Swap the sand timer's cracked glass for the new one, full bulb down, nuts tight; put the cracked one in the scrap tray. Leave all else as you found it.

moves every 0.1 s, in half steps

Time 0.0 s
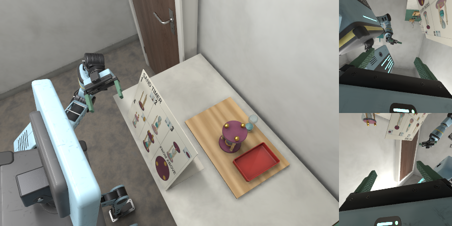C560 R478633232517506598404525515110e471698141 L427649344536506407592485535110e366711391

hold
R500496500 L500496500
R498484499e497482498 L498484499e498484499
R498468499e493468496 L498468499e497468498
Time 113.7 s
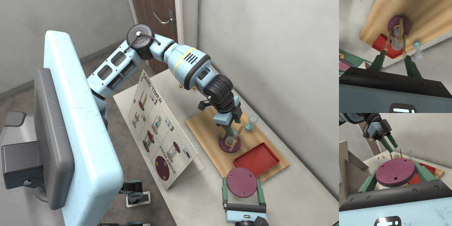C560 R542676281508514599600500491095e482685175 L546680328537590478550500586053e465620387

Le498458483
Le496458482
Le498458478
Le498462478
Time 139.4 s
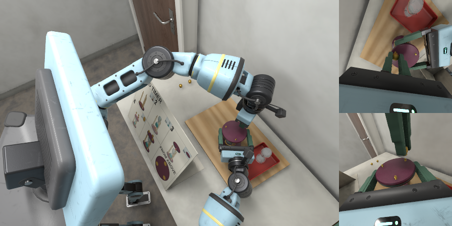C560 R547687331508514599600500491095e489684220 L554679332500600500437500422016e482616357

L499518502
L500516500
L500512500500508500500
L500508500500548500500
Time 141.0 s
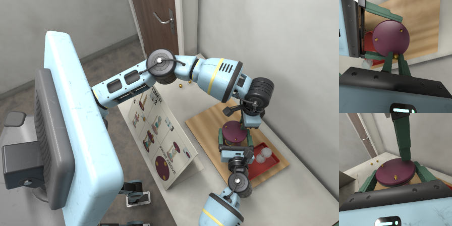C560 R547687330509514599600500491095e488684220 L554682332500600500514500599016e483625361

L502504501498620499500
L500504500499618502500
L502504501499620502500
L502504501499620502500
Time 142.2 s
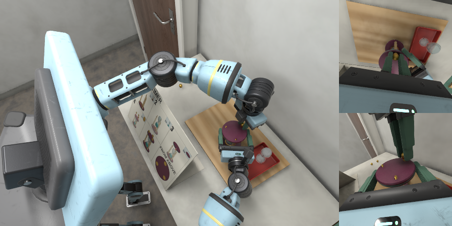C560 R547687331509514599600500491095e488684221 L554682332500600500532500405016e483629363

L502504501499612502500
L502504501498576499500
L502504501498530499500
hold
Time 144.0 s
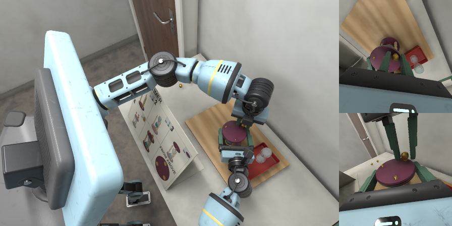C560 R547687331508514599600500491095e488684221 L554683333500600500597500474026e483629363

L500498500500382500500
L500502500500382500500
L500500500500382500500
L500500500502382501500
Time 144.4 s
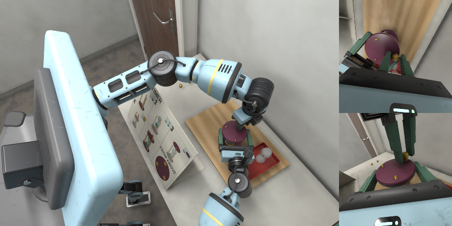C560 R547687331508514599600500491095e488684221 L554683332500600500581500559026e483628362

L500500500502382501500
L500500500501382498500
L500500500501382498500e498484499
L499500502500384500500
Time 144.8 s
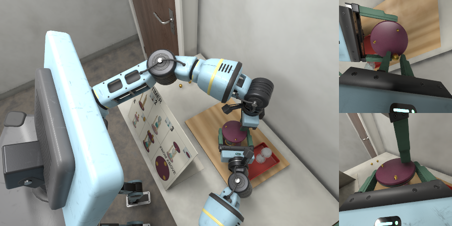C560 R547687331508514599600500491095e488684220 L554683332500600500504500600026e483626362

L500500500502382501500
L502498501502380501500
L500500500500382500500
L500500500500382500500
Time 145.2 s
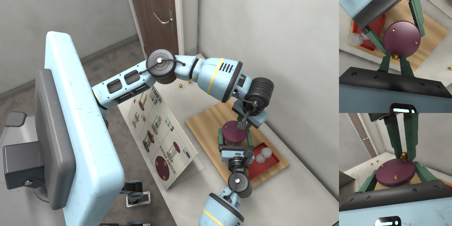C560 R547687331508514599600500491095e489684220 L554683333500600500424500565026e483624361

L500500500502382501500
L501500498502382501500
L500500500501382498500e499484497
L500500500501386498484
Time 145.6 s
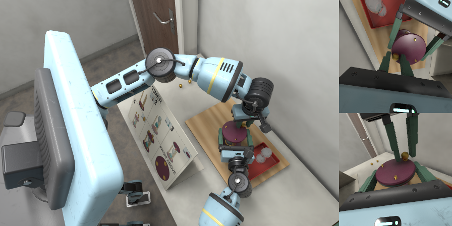C560 R547687331508514599600500491095e488684221 L554682333501600500402501482023e482622360

L500500500500454500500
L500504500499548502500
L500504500499604502500
L500502500500618500500
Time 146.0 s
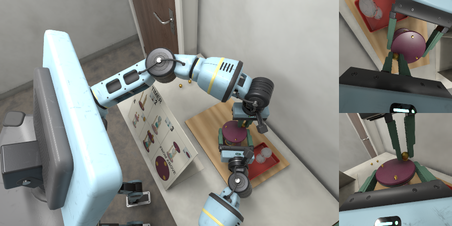C560 R547687331509514599600500491095e488684221 L554682333500600500400500507016e482623360

L500502500500620500490
L500502500499622502500
L500502500499620502500
L500502500497618501500
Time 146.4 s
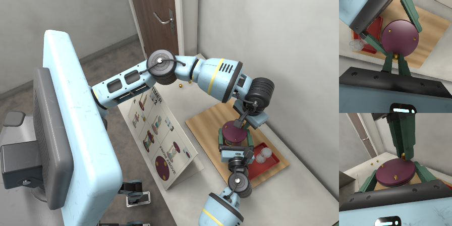C560 R547687331509514599600500491095e488684221 L554682332500600500454500589016e483625361

L500502500497618501500e499502502
L500502500500618500500
L500502500500618500500
L499502502497618501500
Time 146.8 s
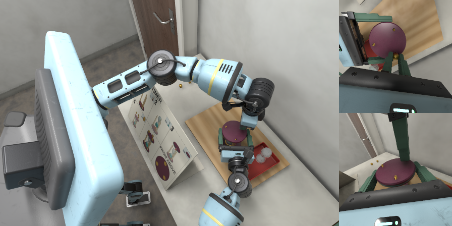C560 R547687331509514599600500491095e489684220 L554682332500600500540500592016e483626361

L499502502497618501500
L499502502500618500500
L499502502500618500500
L501502503499620502500
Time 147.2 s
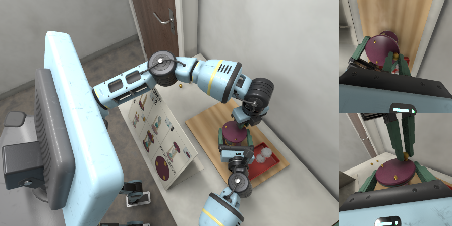C560 R547687331508514599600500491095e489684221 L554682332500600500597500525016e483628362

L502502501499618502500
L502502501500618500500
L501502503500614500500e499498502
L501502503499614502500
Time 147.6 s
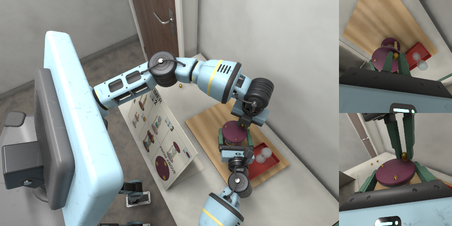C560 R547687331509514599600500491095e488684221 L554682332500600500581500441016e483629363

L502502501499612502500
L502502501500612500500
L502502501500612500500
L502502501498612499500
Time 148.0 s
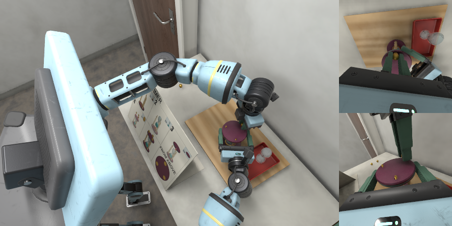C560 R547687331509514599600500491095e488684221 L554683332500600500509500400016e483631363

L502502501498592499500
L502502501500548500500
hold
hold
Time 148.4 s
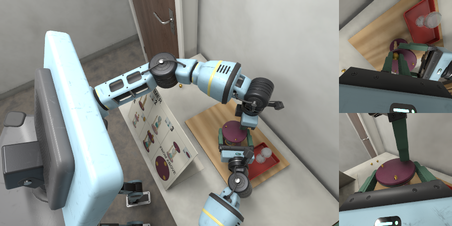C560 R547687331509514599600500491095e488684221 L554683333500600500477500403016e483631363

L502502501500452500510
L502502501500404500500
L502502501500386500500e498490499
L502502501500384500500
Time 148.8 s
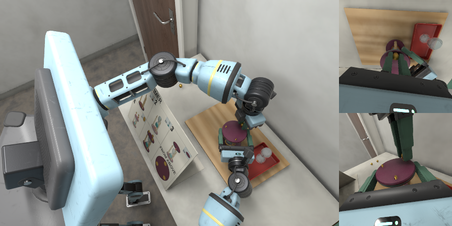C560 R547687331509514599600500491095e488684221 L554683332500600500542500409016e483630363

L502502501503384499500
L503500499503386499500
L501498498500388500500
L500500500500386500500
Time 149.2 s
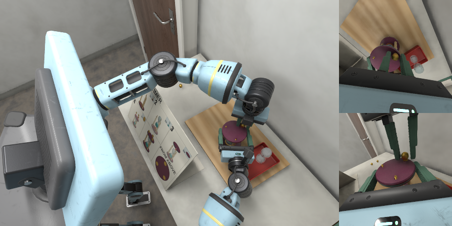C560 R547687331508514599600500491095e488684220 L554683332500600500593500463026e483629362

L500500500500386500500
L500500500500384500500
L500500500501382498500e501488498
L500500500503382499500
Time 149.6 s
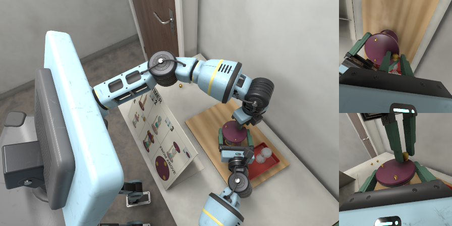C560 R547687331508514599600500491095e488684220 L554683333500600500582500558026e483628362

L498500499500382500500
L500502500500382500500
L500500500500382500500
L500500500502382501500e498488495
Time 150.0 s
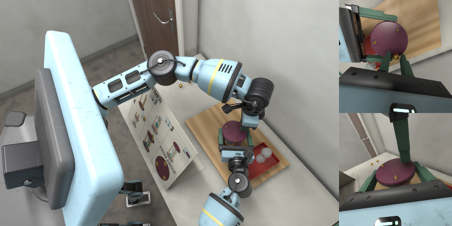C560 R547687331508514599600500491095e488684220 L554683332500600500506500600026e483627362

L499500502502382501500
L501500498501382498500
L500500500501382498500
L500500500500384500500
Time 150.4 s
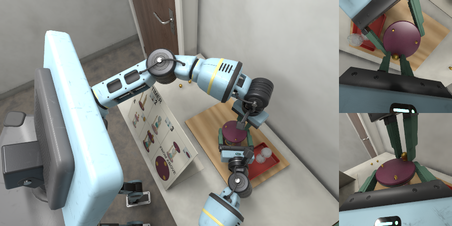C560 R547687331508514599600500491095e488684221 L554683333500600500426500567026e482625361

L500500500500384500500
L500500500502380501500e502486492
L500500500502382501500
L500500500500384500484
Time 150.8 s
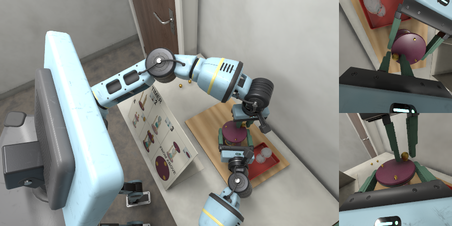C560 R547687331509514599600500491095e488684220 L554683333500600500401500484026e482622360

L500500500500444500500
L500500500500540500500
L500500500500600500500
L500500500499616502500
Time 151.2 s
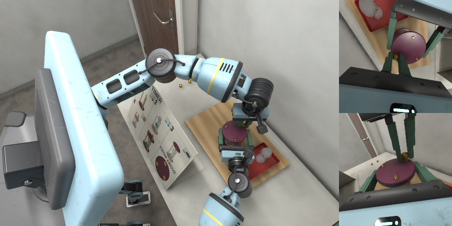C560 R547687331508514599600500491095e489684220 L554683332500600500401500517016e482623361

L500500500499618502500
L500500500498618499500
L500500500498618499500e500504504
L500500500500618500500
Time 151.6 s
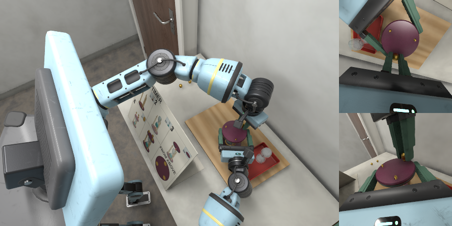C560 R547687331508514599600500491095e489684220 L554683333500600500442500582016e483625361

L500500500499618502500
L500500500499618502500
L500500500497618501500
L500500500497618501500
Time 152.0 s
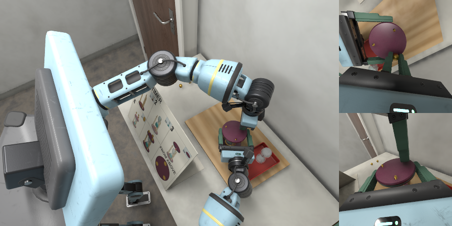C560 R547687331508514599600500491095e489684220 L554683332500600500538500592016e483627362

L500500500498618499500
L500500500498618499500e501500503
L502500501499618502500
L500500500499618502500
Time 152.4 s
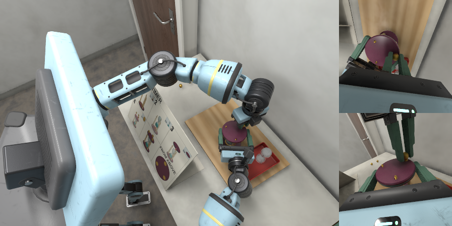C560 R547687331509514599600500491095e489684220 L554683332500600501596500528016e483628362

L502500501498616499500
L502500501498614499500
L502500501500614500500
L500500500500612500500
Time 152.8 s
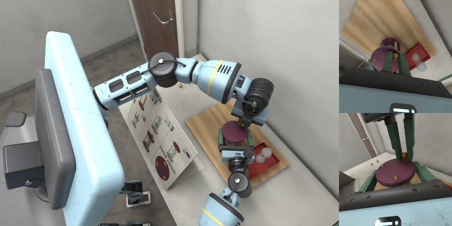C560 R547687331509514599600500491095e489684220 L554683332500600500583500444016e483630363

L500500500500612500500
L502500501499612502500e499502497
L502500501499612502500
L500500500500614500500
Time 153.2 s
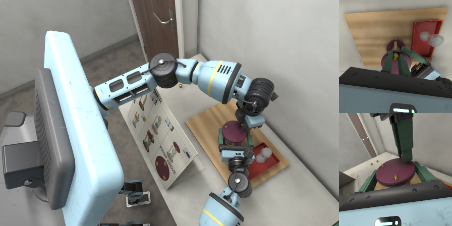C560 R547687331509514599600500491095e489684221 L554683332500600500523500403016e483631363

L500500500500598500500
L500500500498556499500
hold
L500500500500502500500
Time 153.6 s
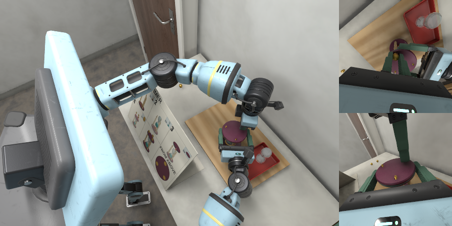C560 R547687331509514599600500491095e489684220 L554683332500600500477500403016e483632363

hold
L500500500500486500510
L500500500500442500500
L500500500500404500500
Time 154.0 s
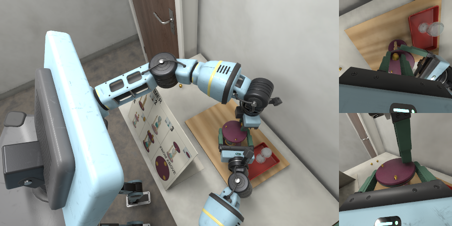C560 R547687331509514599600500491095e488684220 L554683332500600500496500400026e483631363

L500500500500390500500e502490496
L500500500502388501500
L500500500500388500500
L500500500500390500500
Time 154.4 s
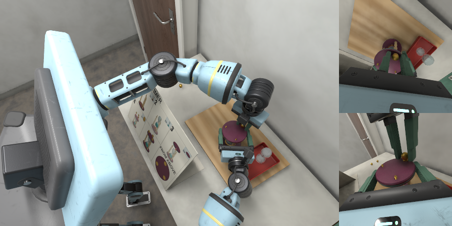C560 R547687331509514599600500491095e488684221 L554683332500600500579500439026e483630363

L501498503500386500500
L500500500501386498500
L500500500503388499500e499488497
L500500500502386501500
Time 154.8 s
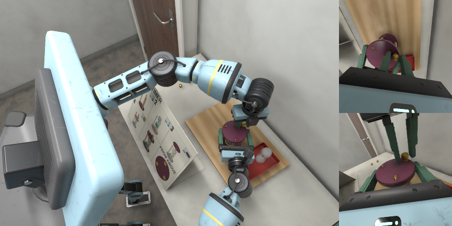C560 R547687331509514599600500491095e489684220 L554683333500600501598500521026e483629362

L501500498500382500500
L500500500500382500500
L499500502500382500500
L500500500501384498500
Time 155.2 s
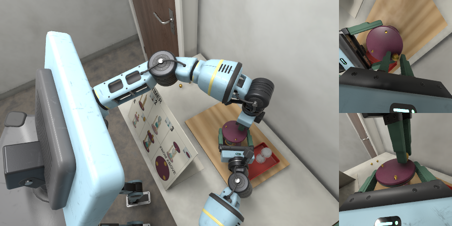C560 R547687331509514599600500491095e489684220 L554683332500600500555500584026e483628362

L500500500501382498500
L500500500502382501500e498490495
L500500500502382501500
L501500498500382500500
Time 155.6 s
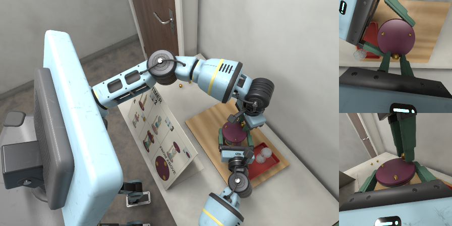C560 R547687331509514599600500491095e488684221 L554683332500600500458500591026e483626361

L500502500500382500500
L499498502500382500500e499484497
L500500500502382501500
L500500500502384501500
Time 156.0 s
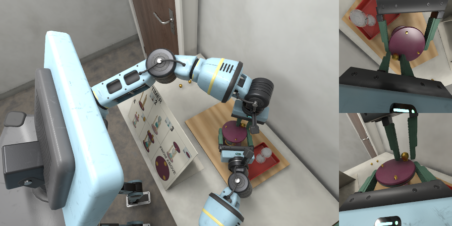C560 R547687331509514599600500491095e489684220 L554683332500600500403500523026e483624361

L500500500503384499500
L500500500501388498483
L500500500500462500500
L500500500499558502500
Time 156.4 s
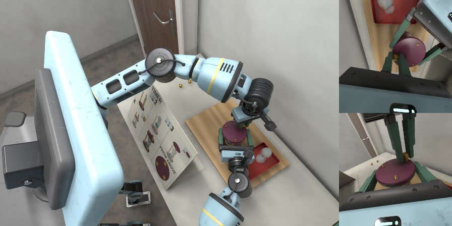C560 R547687331509514599600500491095e488684220 L554683332500600500402500478016e482622360

L500500500499606502500
L500500500498616499500
L500500500498618499500
L500500500500620500500
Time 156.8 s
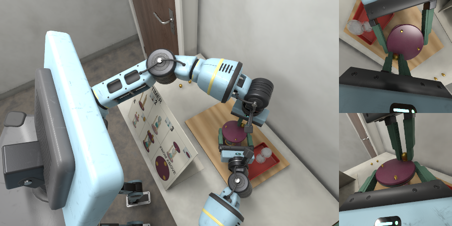C560 R547687331509514599600500491095e489684220 L554683332500600500421500562016e483625361

L502500501500618500500e499506502
L500500500499616502500
L500500500499618502500
L500500500498618499500
